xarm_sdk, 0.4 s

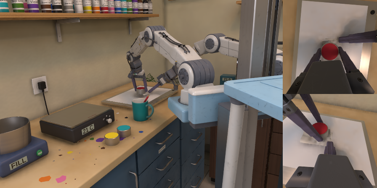R 912 209 37, 48 62 -62, 79 -61 0, 0. L 910 269 55, 30 -20 -94, -56 -83 0, 58. Camera -524 551 450, 94 -19 -28, -21 -98 -5
right.set_servo_cartesian([911.7, 208.5, 37.2, -179.9, -51.8, 52.2])
right.set_gripper_position(0)
left.set_servo_cartesian([909.9, 268.8, 54.6, -179.9, -20.8, -33.9])
left.set_gripper_position(621)

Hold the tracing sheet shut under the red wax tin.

right.set_servo_cartesian([910.4, 206.9, 31.3, -179.9, -51.2, 52.2])
right.set_gripper_position(5)
left.set_servo_cartesian([914.1, 269.1, 46.1, -179.9, -20.8, -33.9])
left.set_gripper_position(531)
